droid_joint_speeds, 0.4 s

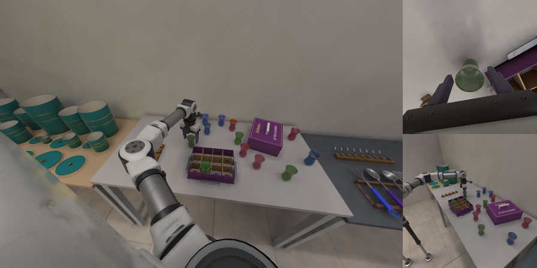R joints -73 91 93 70 88 87 2, 737 389 68, 0 0 -100, 2 -100 0, 72. Torso joints 626. Base. Camera 244 41 626, 66 37 -65, 49 -87 0

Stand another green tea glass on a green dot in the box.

[0.00, 0.00, 0.00, 0.00, 0.00, 0.00, 0.00, 0.61, 0.000, 0.000, 0.000, 0.000]
